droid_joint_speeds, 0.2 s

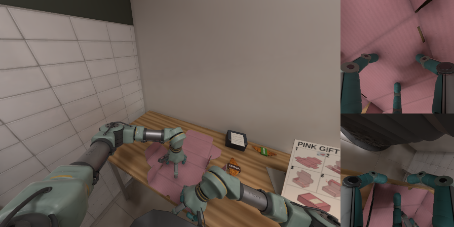R joints 56 19 -81 117 -137 91 166, 307 65 827, -19 41 -89, 22 91 37, 46, tips 0 -31 133, 27 16 133, -27 15 132. L joints 73 34 -90 98 -135 98 117, 489 158 817, 0 -1 -100, 14 99 -1, 92, tips 0 54 146, 47 -27 146, -47 -27 146. Torso joints 370. Base. Camera 105 34 1427, 79 32 -52, 38 -93 0

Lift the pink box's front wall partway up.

[0.00, 0.01, 0.01, 0.00, 0.01, 0.00, -0.01, 0.68, 0.000, 0.000, 0.000, 0.000, 0.000, 0.000, 0.000, 0.000, 0.000, 0.00, 0.00, 0.00, 0.00, 0.00, 0.00, 0.00, 0.36, 0.000, 0.000, 0.000, 0.000, 0.000, 0.000, 0.004, -0.001, 0.007, 0.000, 0.000, 0.000, 0.00]
